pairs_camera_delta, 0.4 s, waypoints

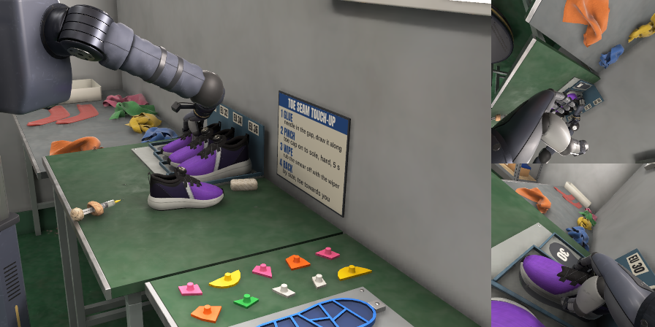R -185 -73 1929, -3 90 43, -45 -40 80, 41, tips 15 16 125, 21 73 125, 4 71 126, -13 72 122, -28 73 109. L -649 -258 1873, 91 -39 13, -34 -89 -32, 72, tips 15 -4 124, 21 -91 126, 5 -90 125, -12 -90 122, -28 -93 108. Base. Camera 1504, 0 -94 -34

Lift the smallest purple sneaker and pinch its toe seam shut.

R: position x=+0 y=+0 z=+0 grip=+40 thumb thumb_x=+0 thumb_y=-17 thumb_z=+0 index index_x=+0 index_y=+22 index_z=+0 middle middle_x=+0 middle_y=+23 middle_z=-1 ring ring_x=+0 ring_y=+23 ring_z=-1 little little_x=+0 little_y=+23 little_z=-3 | L: position x=+0 y=+0 z=+0 rotation rx=+0.0 ry=+0.0 rz=+0.0 grip=+1 thumb thumb_x=+0 thumb_y=+1 thumb_z=+0 index index_x=+0 index_y=+0 index_z=+0 ring ring_x=+0 ring_y=+0 ring_z=+0 little little_x=+0 little_y=+0 little_z=+0 | base forward=+0 left=+0 turn_left=+0.0
